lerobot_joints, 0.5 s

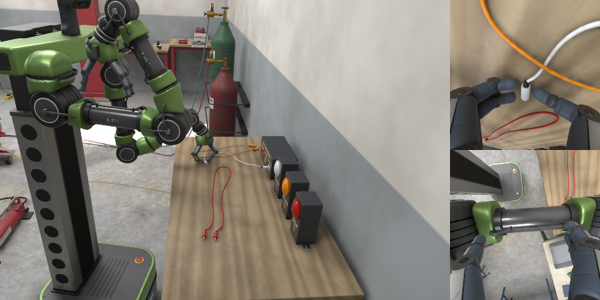R joints 2 80 129 1 110 -1, 252 -228 1309, 0 0 -100, 100 0 0, 126, tips 0 -75 146, 12 74 147, -12 74 147. L joints 18 -3 126 4 -87 -156, 469 295 806, 9 -31 -95, 82 56 -11, 23, tips 0 20 130, 12 -20 131, -12 -20 131. Torso joints 501. Base. Camera 717 -1168 1614, -9 89 -44, 99 13 5
{"right_j1.pos": 1.8, "right_j2.pos": 80.2, "right_j3.pos": 129.4, "right_j4.pos": 1.2, "right_j5.pos": 110.4, "right_j6.pos": -0.9, "right_grip.pos": 100, "right_thumb_x.pos": 0.0, "right_thumb_y.pos": -74.8, "right_thumb_z.pos": 145.6, "right_index_x.pos": 11.5, "right_index_y.pos": 73.6, "right_index_z.pos": 146.7, "right_middle_x.pos": -11.5, "right_middle_y.pos": 73.6, "right_middle_z.pos": 146.7, "left_j1.pos": 18.4, "left_j2.pos": -2.7, "left_j3.pos": 126.5, "left_j4.pos": 3.9, "left_j5.pos": -86.5, "left_j6.pos": -155.5, "left_grip.pos": 18, "left_thumb_x.pos": 0.0, "left_thumb_y.pos": 20.5, "left_thumb_z.pos": 129.6, "left_index_x.pos": 11.5, "left_index_y.pos": -19.8, "left_index_z.pos": 130.5, "left_middle_x.pos": -11.5, "left_middle_y.pos": -19.8, "left_middle_z.pos": 130.6, "t1.pos": 501.2, "forward.pos": 0.0, "left.pos": 0.0, "turn_left.pos": 0.0}

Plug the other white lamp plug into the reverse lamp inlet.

{"right_j1.pos": 1.8, "right_j2.pos": 80.2, "right_j3.pos": 129.4, "right_j4.pos": 1.2, "right_j5.pos": 110.4, "right_j6.pos": -0.9, "right_grip.pos": 100, "right_thumb_x.pos": 0.0, "right_thumb_y.pos": -74.8, "right_thumb_z.pos": 145.6, "right_index_x.pos": 11.5, "right_index_y.pos": 73.6, "right_index_z.pos": 146.8, "right_middle_x.pos": -11.5, "right_middle_y.pos": 73.6, "right_middle_z.pos": 146.8, "left_j1.pos": 18.2, "left_j2.pos": -3.0, "left_j3.pos": 126.3, "left_j4.pos": 3.8, "left_j5.pos": -85.8, "left_j6.pos": -155.6, "left_grip.pos": 11, "left_thumb_x.pos": 0.0, "left_thumb_y.pos": 15.1, "left_thumb_z.pos": 129.3, "left_index_x.pos": 11.5, "left_index_y.pos": -14.8, "left_index_z.pos": 130.5, "left_middle_x.pos": -11.5, "left_middle_y.pos": -14.8, "left_middle_z.pos": 130.6, "t1.pos": 501.3, "forward.pos": 0.0, "left.pos": 0.0, "turn_left.pos": 0.0}
